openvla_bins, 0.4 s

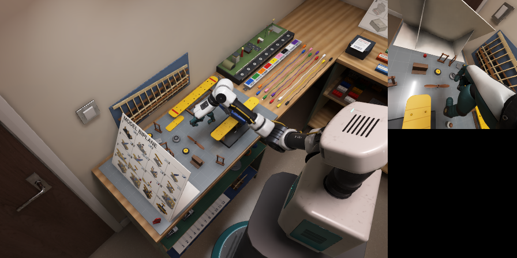R 43 -21 1325, 4 60 80, -96 24 -13, 29, tips 16 17 107, 16 77 107, 6 44 74, -10 40 66, -21 39 60. Base. Camera 2071, -4 -57 -82

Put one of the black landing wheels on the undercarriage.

121 132 125 129 129 127 77 128 128 128 128 128 128 128 128 128 128 128 128 128 128 128 143 167 129
